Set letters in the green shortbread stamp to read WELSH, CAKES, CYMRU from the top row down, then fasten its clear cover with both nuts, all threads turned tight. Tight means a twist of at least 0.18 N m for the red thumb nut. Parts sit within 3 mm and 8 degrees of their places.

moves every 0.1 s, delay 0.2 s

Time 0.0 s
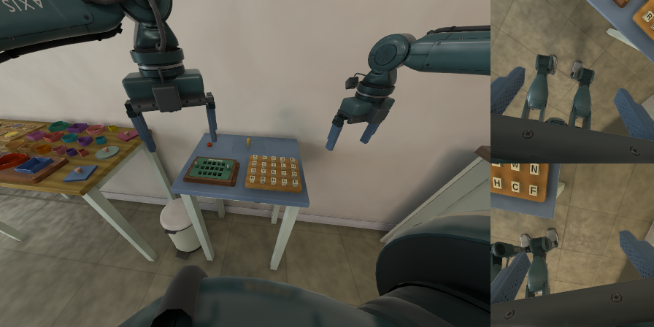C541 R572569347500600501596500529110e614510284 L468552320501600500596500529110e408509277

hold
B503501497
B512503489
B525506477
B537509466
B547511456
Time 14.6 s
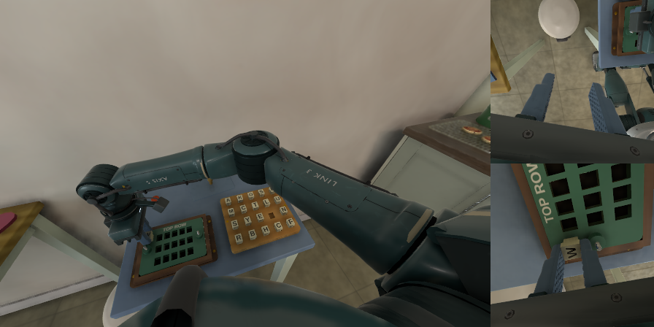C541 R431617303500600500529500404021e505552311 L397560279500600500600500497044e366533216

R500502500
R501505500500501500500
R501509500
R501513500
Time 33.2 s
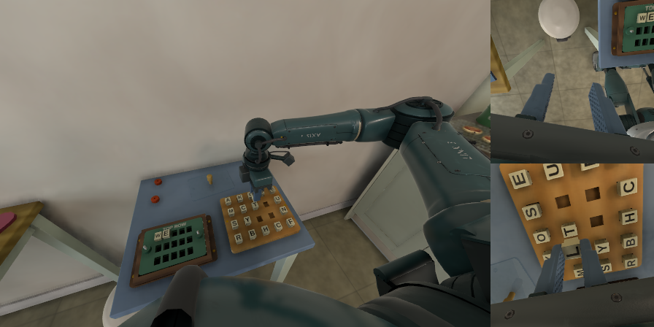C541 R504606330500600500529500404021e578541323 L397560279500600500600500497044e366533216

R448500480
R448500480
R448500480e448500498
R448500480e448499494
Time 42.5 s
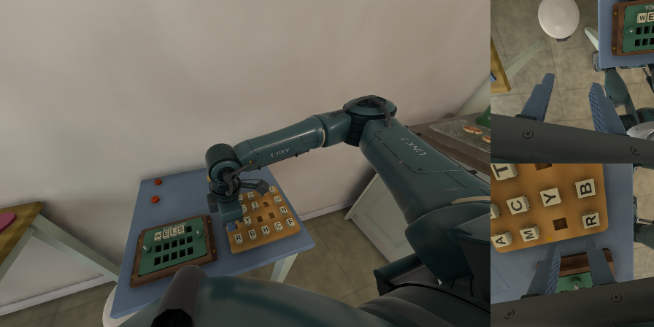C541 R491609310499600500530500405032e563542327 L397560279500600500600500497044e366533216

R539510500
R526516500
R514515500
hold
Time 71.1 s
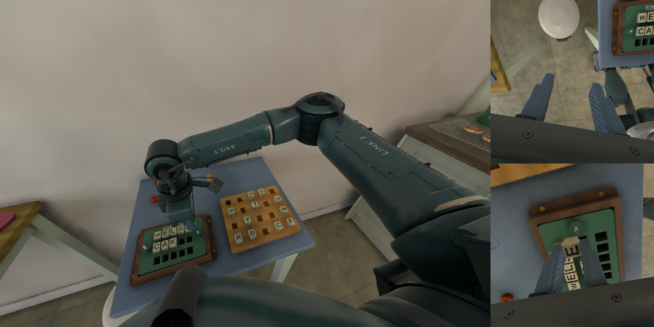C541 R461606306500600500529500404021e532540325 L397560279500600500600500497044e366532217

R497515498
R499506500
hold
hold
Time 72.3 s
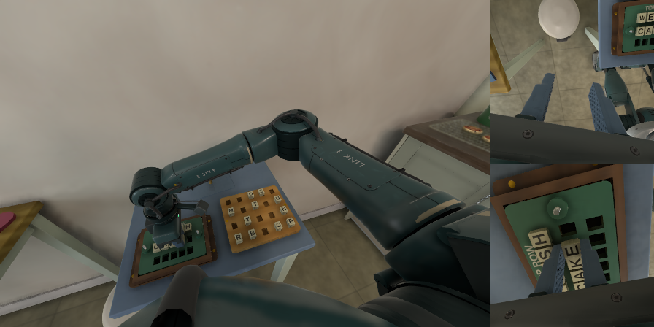C541 R454618302500600500529500404021e524547322 L397560279500600500600500497044e366532216

hold
R500502500500500500510
R500502500500500500503
R500495501
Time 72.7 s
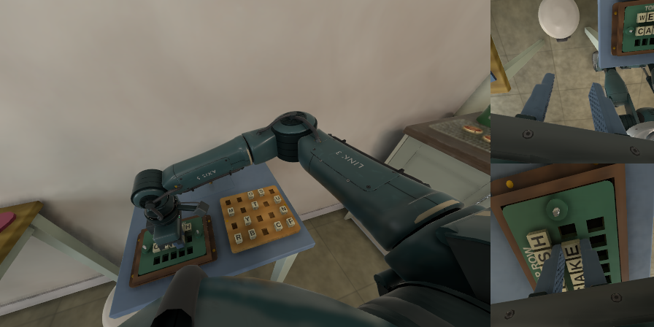C541 R454619302500600500529500404021e524548322 L397560279500600500600500497044e366532217

R500484501
R504475504
R513473509
R524479518500500500508
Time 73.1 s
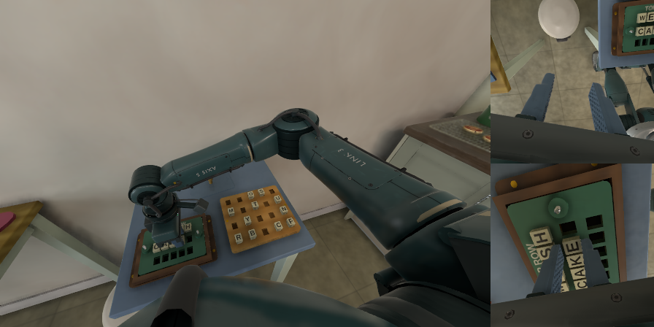C541 R454615302500600500530500404024e525546322 L397560279500600500600500497044e366532216

R534490526
R541498530e543492509
R543501531e546495507
R542501531e546498504
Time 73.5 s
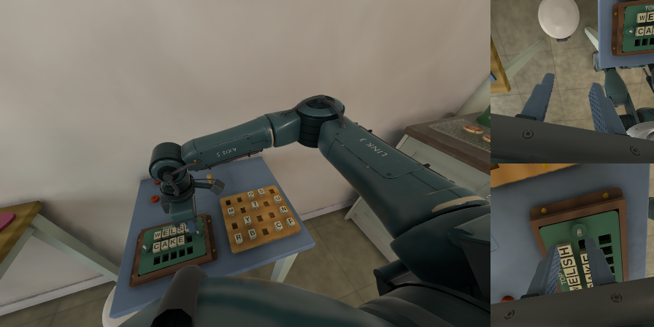C541 R465608310500600500529500404032e536541326 L397560279500600500600500497044e366532216

R543502531e545500501
R543502531e543498498
R542500532
R541500532
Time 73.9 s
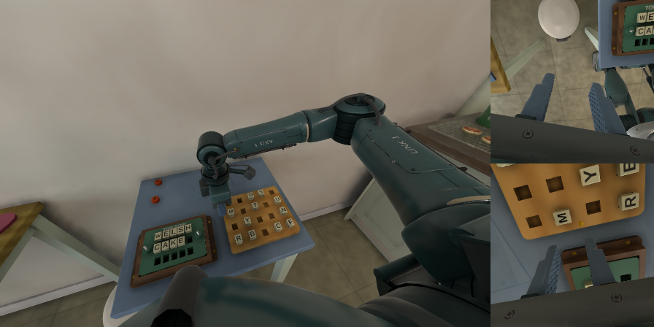C541 R484609323500600500530500404032e555541328 L397561279500600500600500497044e366533216

R542501531
R541503530
R539505528
R532509523
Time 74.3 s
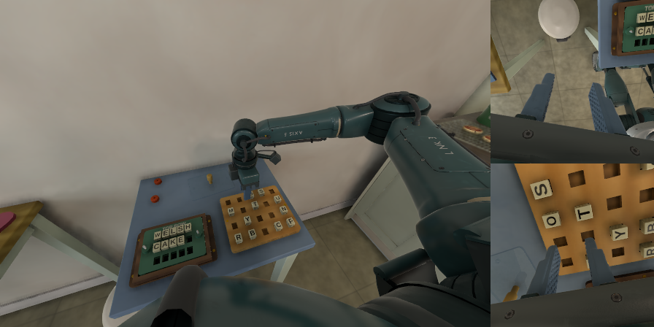C541 R501609337500600500530500404032e572540325 L397560279500600500600500497044e366532217

R522515516
R511515509
R504508504
hold
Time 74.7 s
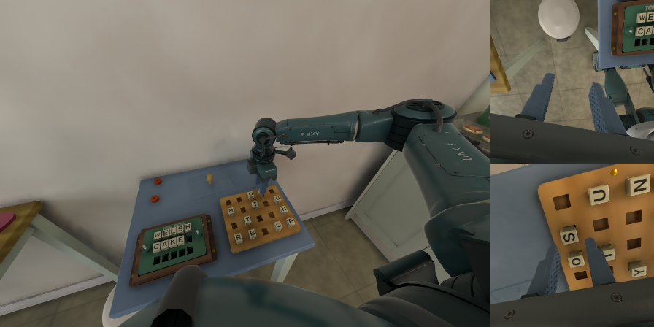C541 R513613345500600500530500404032e582542322 L397560279500600500600500497044e366532216

hold
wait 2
R500508500
R500516499
R500515499
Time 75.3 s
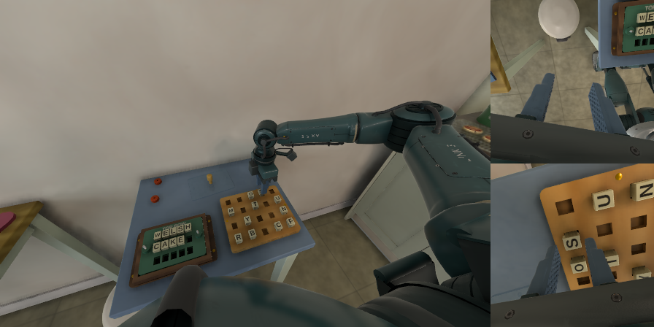C541 R514614346500600500529500404032e583543322 L397560279500600500600500497044e366532216

R500508500500500500485
hold
R500501500
hold
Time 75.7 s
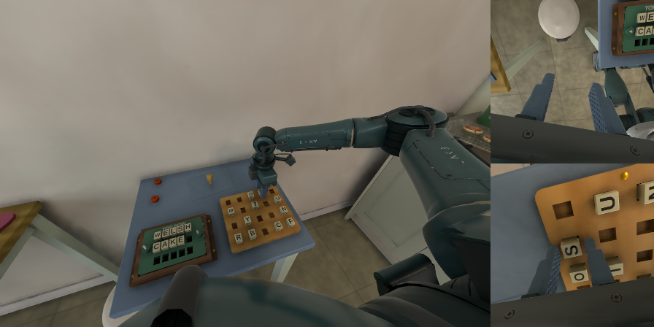C541 R514619346500600500530500404027e582545322 L397560279500600500600500497044e366532216

hold
R500499500500500500494
R500497500
R500488501
R499478500e501487499
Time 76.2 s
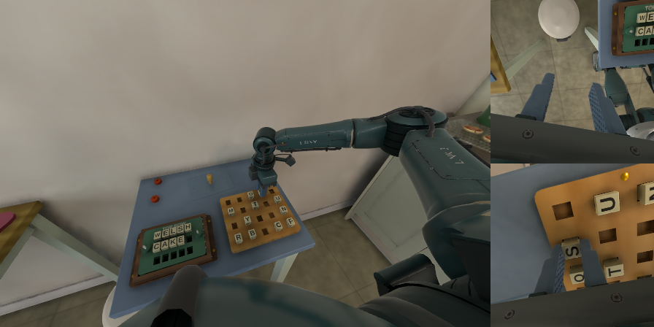C541 R514619346500600500530500404021e582545322 L397560279500600500600500497044e366532216

R493469495
R486467489
R474478480
R464491473
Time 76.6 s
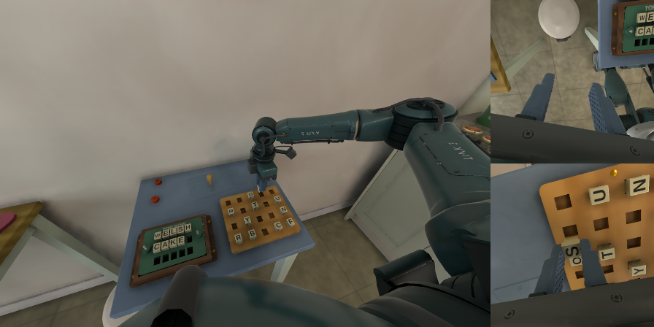C541 R512610344500600500530500404021e582541322 L397560279500600500600500497044e366533216

R459498468
R459499468
R459500468e463497507
R459500468
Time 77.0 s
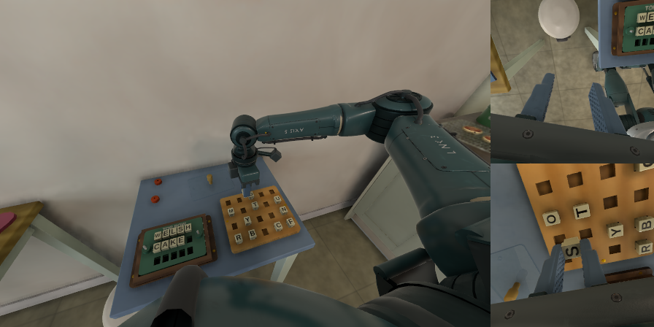C541 R497606333500600500530500404021e573539325 L397560279500600500600500497044e366533216

R459500468
R458500468
R459501468
R460501468
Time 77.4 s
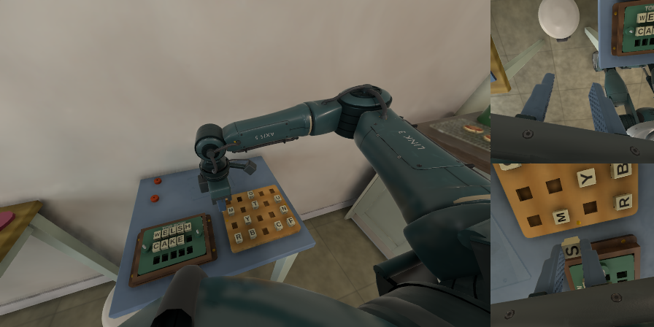C541 R480605319500600500530500404021e555537327 L397559279500600500600500497044e366532217

R462503471
R466508474
R478516483
R490521492
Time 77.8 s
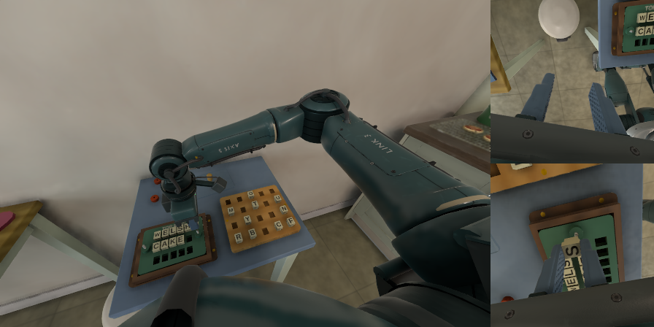C541 R463606307500600500530500404021e537538326 L397559279500600500600500497044e366532217

R498515498
hold
R500500501
hold
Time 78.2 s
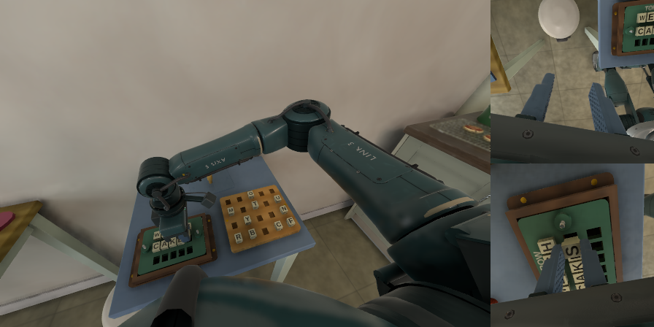C541 R459612303500600500530500404021e529543324 L397559279500600500600500497044e366532217

hold
R501501500
R501503500
R501504501
R501506501
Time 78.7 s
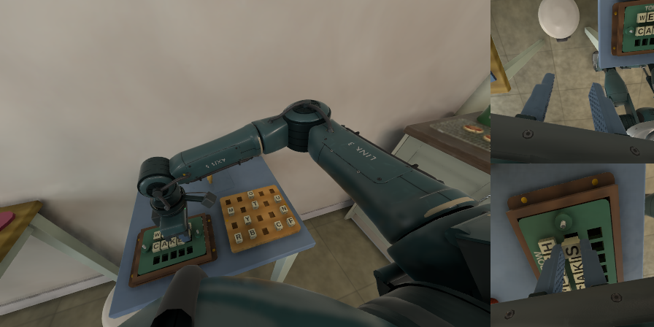C541 R459612303500600500530500404021e529543324 L397559279500600500600500497044e366532217

R500508500
R500510499
R500511500
R500509500
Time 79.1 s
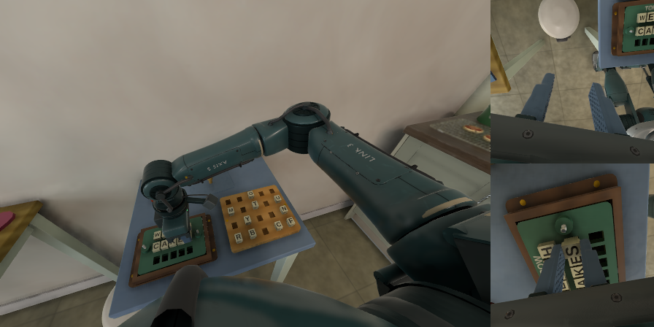C541 R459615303500600500530500404021e530544324 L397559279500600500600500497044e366532217

R500505500
hold
hold
R500503500500500500510
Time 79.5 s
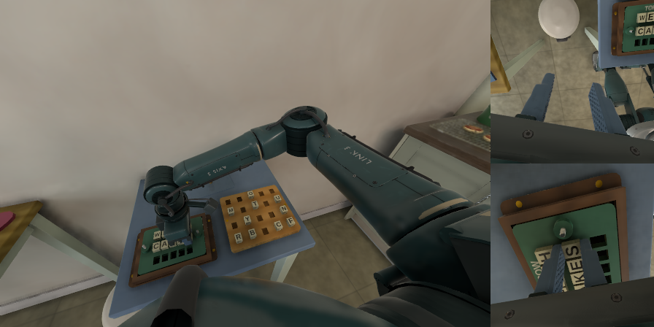C541 R459618304500600500529500404021e529546324 L397559279500600500600500497044e366532217

R500503500500500500503
R500500500
R500488500
R502477500
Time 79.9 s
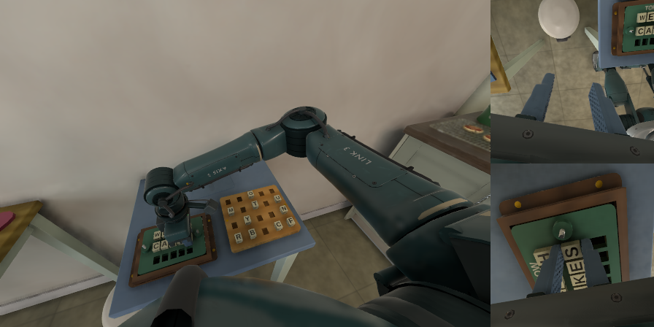C541 R459619303500600500530500404024e529546324 L397559279500600500600500497044e366532217

R512473502
R525476504500500500508
R539485506
R549495508
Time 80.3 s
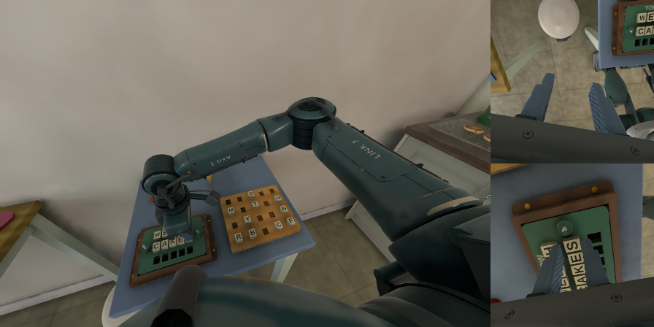C541 R463610304500600500529500404025e532542325 L397559279500600500600500497044e366532217

R553501508
R554502508
R554501508
R553501508
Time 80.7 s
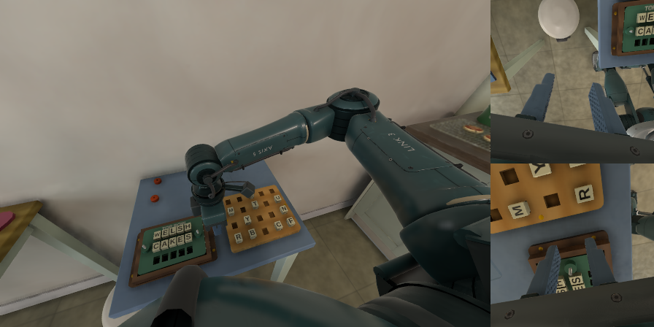C541 R483607307499600500530501404032e551539328 L397559279500600500600500497044e366532217

R553501508e556496487
R553501508e556497482
R551503508e555501478
R546506507e547503477
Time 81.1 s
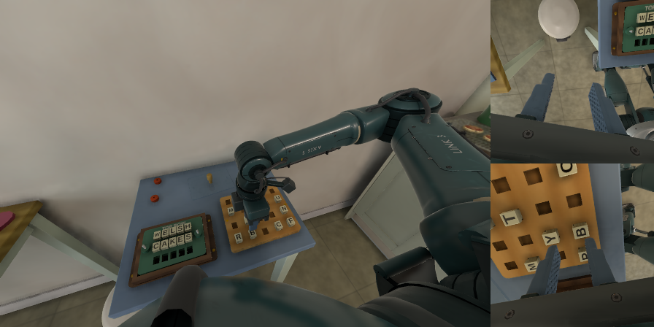C541 R506608310499600501530501404032e575538324 L397559279500600500600500497044e366532217

R534513505
R521517503
R510513501
R503504501
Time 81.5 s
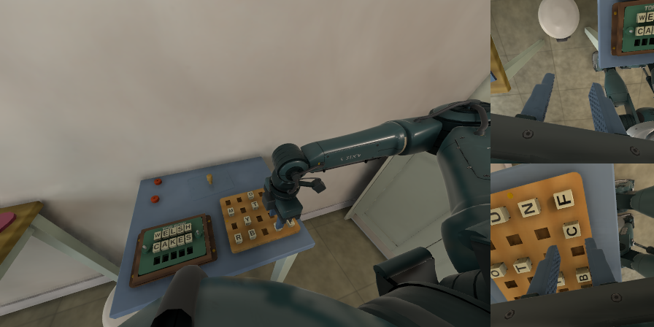C541 R522612313500600500530501404032e595540315 L397560279500600500600500497044e366532217

hold
hold
R500509500
R501517500499501500500
R501516500
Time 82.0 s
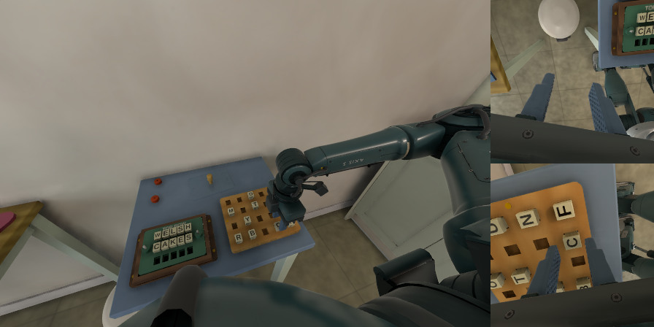C541 R524614313500600500530500404032e597541314 L397560279500600500600500497044e366532216

R500508500500500500485
R499503500
hold
hold
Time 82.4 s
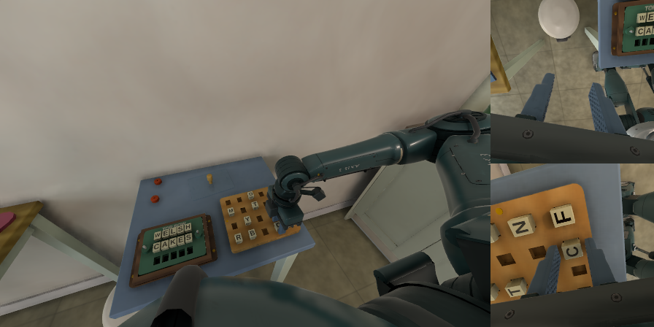C541 R524620313500600500529500404029e596544314 L397560279500600500600500497044e366532216

hold
R500499500500500500494
R500497500
R500487500
R499476500
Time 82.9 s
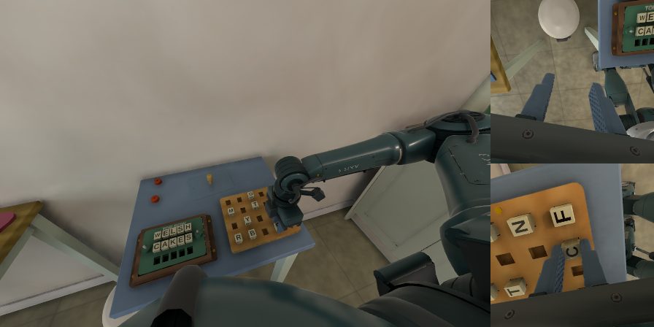C541 R524620313500600500529500404021e596544314 L397560279500600500600500497044e366532216

R491468498
R481466495
R466477490e465485519
R454491487e450490525
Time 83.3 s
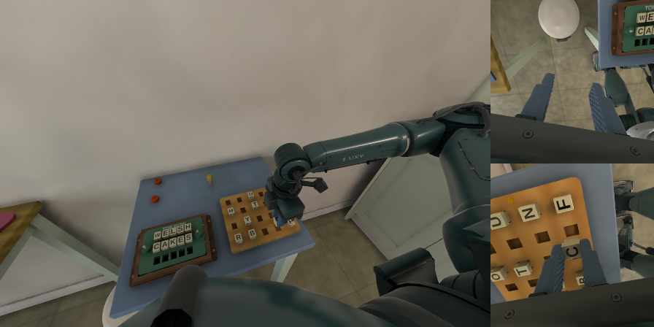C541 R522609313500600500529500404021e596541314 L397560279500600500600500497044e366532217

R447499485e440495524
R446500485
R447501484
R447500485
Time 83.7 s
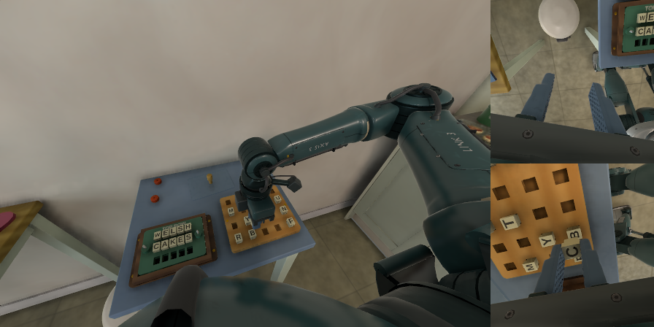C541 R502604307501600500529499404021e577535323 L397559279500600500600500497044e366532217

R448501484
R447500484
R447500485
R447500485
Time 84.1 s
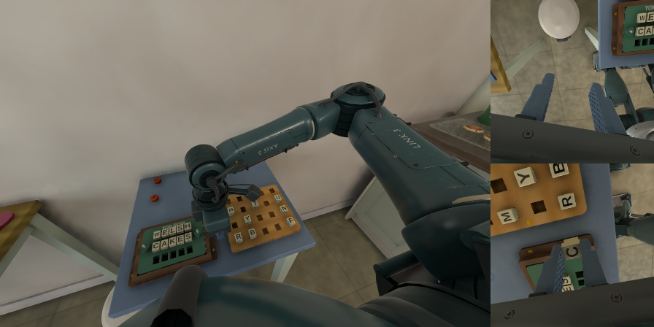C541 R480604300501600499529499404021e552536327 L397558279500600500600500497044e366532217

R447500485
R448500485501499501500
R451503486
R456508488
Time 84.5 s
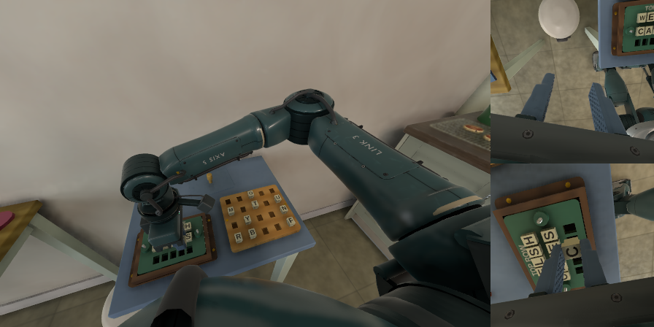C541 R458604294501600499529499404021e528538324 L397558279500600500600500497044e366532217

R471516492
R486522497
R496516500
hold
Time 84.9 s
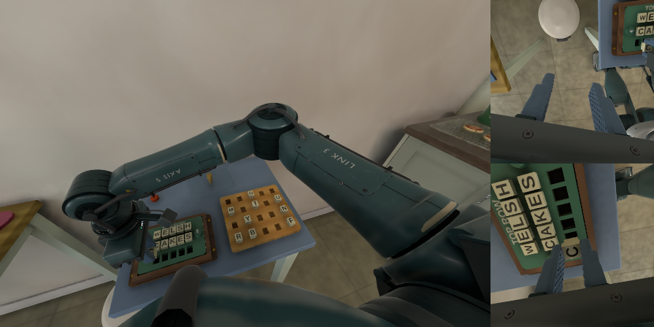C541 R442609289500600500530500404021e512541316 L397559279500600500600500497044e366532217

hold
hold
R500504501 Le500494498
R500507501
R500511500
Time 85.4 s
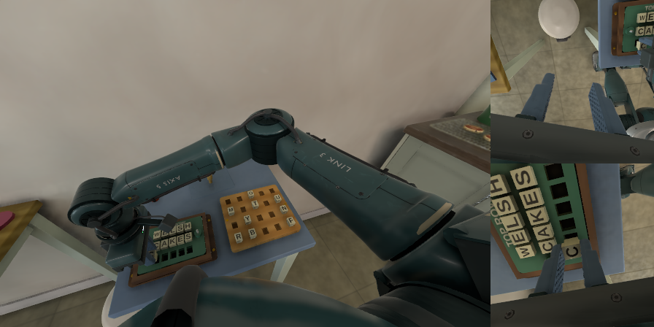C541 R442612289500600500530500405021e511543315 L397559279500600500600500497044e366532217

R500512500
R500510500
R500509499
hold
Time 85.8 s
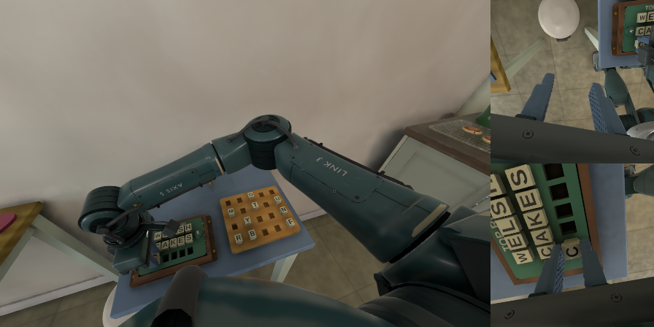C541 R441617289500600500530500405021e510546315 L397561279500600500600500497044e366533216

hold
hold
R500500501500500500510
R500500501500500500503
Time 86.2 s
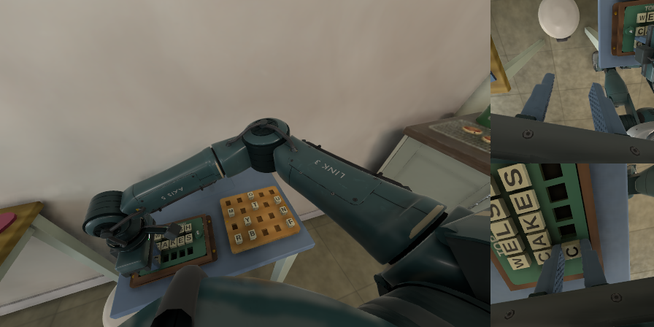C541 R442620289500600500530500405021e510548315 L397560279500600500600500497044e366532216

R500494500
R500483501
R506475503
R517474508
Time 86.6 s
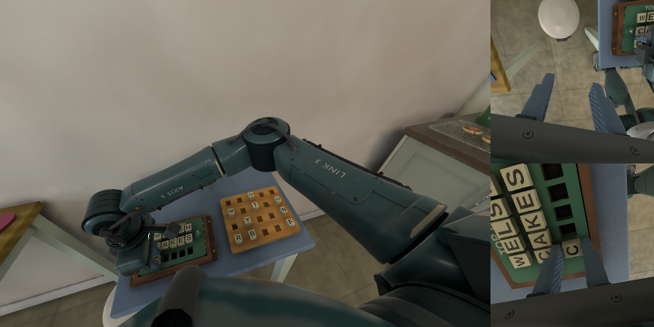C541 R441618289500600500530500405024e510547315 L397560279500600500600500497044e366532216

R530480515500500500508
R542491520
R548499523
R549501524
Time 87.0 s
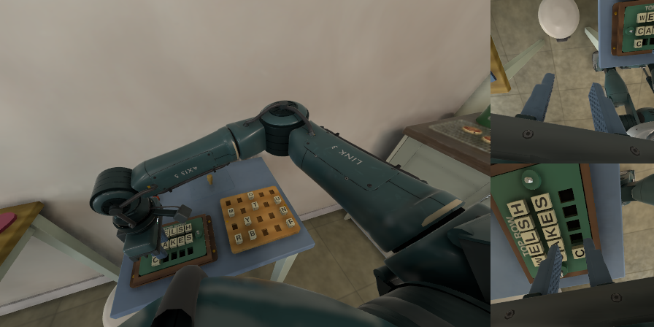C541 R451609294500600501530501405032e517541319 L397560279500600500600500497044e366532216

R549501524
R549501523
R549501523
R549501523
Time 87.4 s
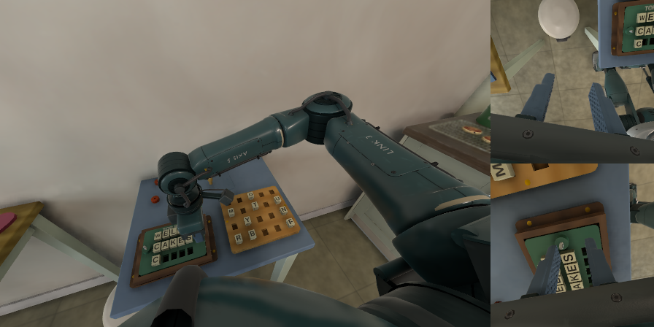C541 R471609304499600500530501405032e539540326 L397560279500600500600500497044e366532216

R547503523
R545506522
R537510518
R525516511
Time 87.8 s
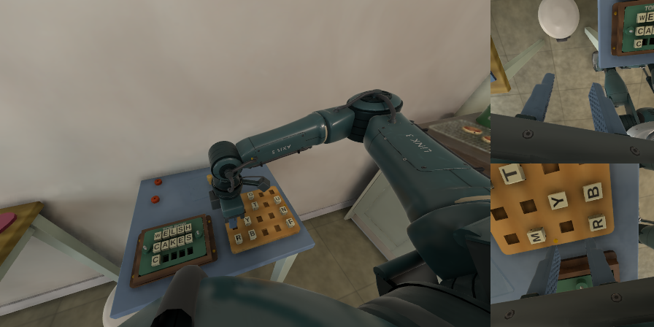C541 R492610313499600500530501405032e561539327 L397560279500600500600500497044e366532216

R514516506
R505509503
hold
hold
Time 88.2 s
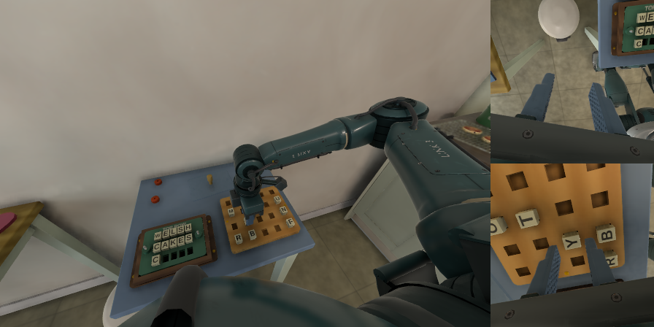C541 R501615318500600500530500405032e574542325 L397560279500600500600500497044e366532216

hold
R499508499e497500501
R499516499
R499514500
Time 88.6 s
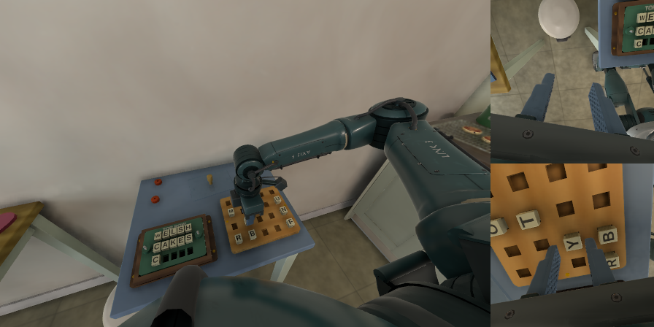C541 R501616318500600500530500405032e574542325 L397560279500600500600500497044e366532216

R500508500499500500485
hold
R500501500
hold
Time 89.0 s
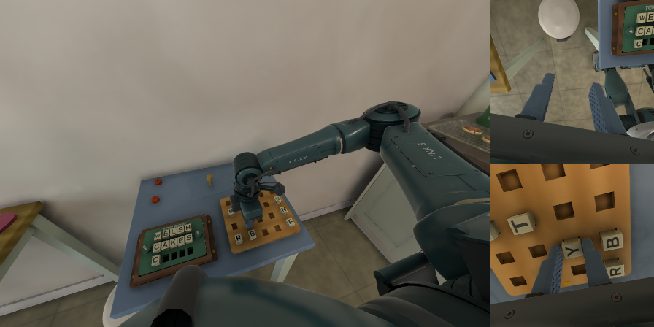C541 R501621318500600500530500405022e572544325 L397560279500600500600500497044e366532216

R500500500
R500499500500500500494
R500497500
R500487500
R499477500
R493468497
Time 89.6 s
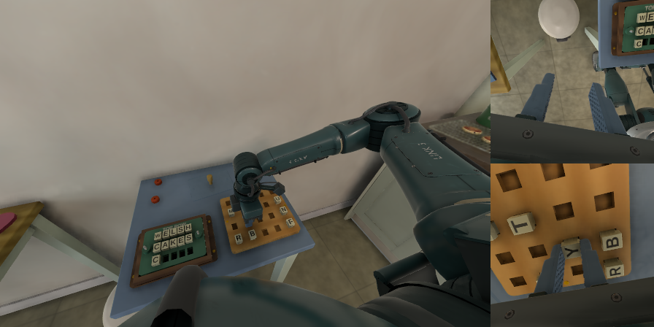C541 R501620318500600500530500405021e572544325 L397560279500600500600500497044e366532216

R484466492
R469477485
R457491479
R452499476e446498505
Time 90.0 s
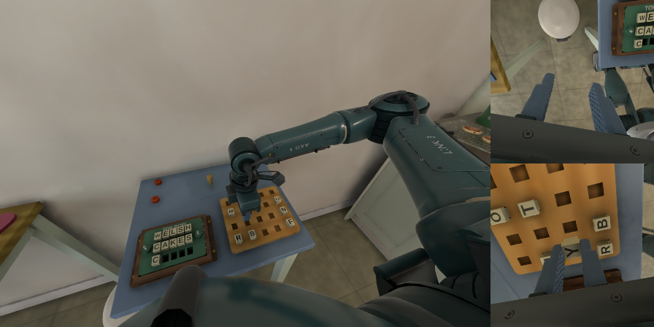C541 R498608316500600500530500405021e571538325 L397560279500600500600500497044e366532216

R452500476
R452500476
R452500476
R452500476
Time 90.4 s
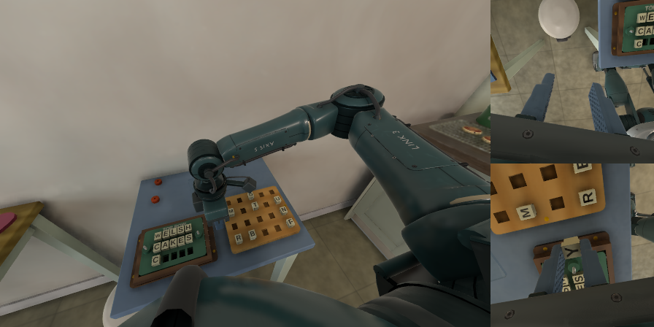C541 R479606307501600500530499405021e549537327 L397560279500600500600500497044e366532216

R452501476
R455504478
R461508481
R474516487
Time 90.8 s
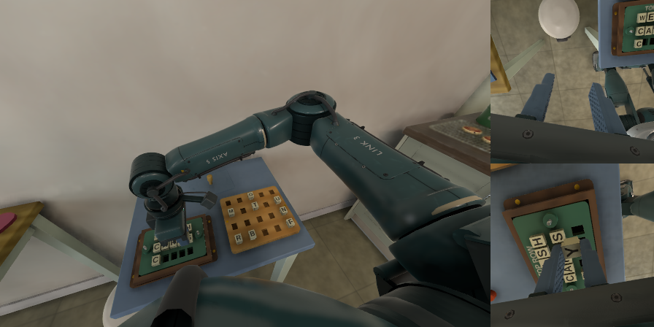C541 R458606297501600499530499405021e527539323 L397560279500600500600500497044e366532216

R488521494
R496516498
hold
hold
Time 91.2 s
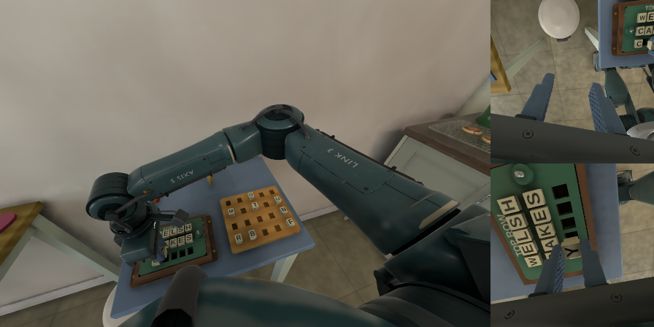C541 R447612291500600499530499405021e515543318 L397560279500600500600500497044e366532216

hold
R500501501
R499503500
R499505500
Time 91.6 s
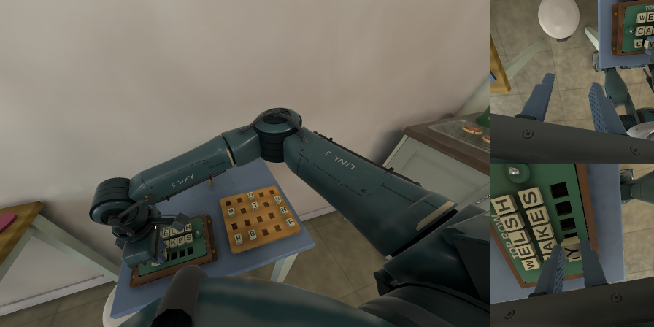C541 R446614291500600499530499405021e515544318 L397560279500600500600500497044e366532216

R499506499
R500508500
R500510500
R500510500
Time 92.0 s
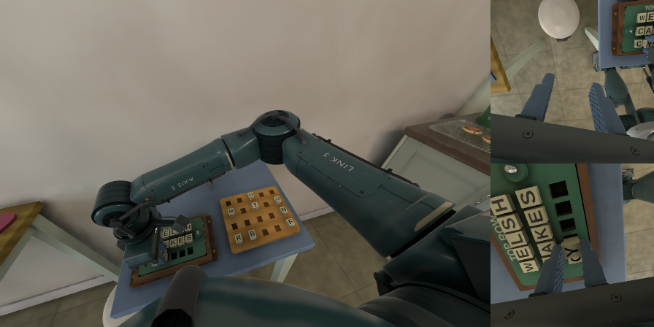C541 R446616291500600499530499405021e514545318 L397560279500600500600500497044e366532216

R500509500
R500505500
R500502500501500500500
hold
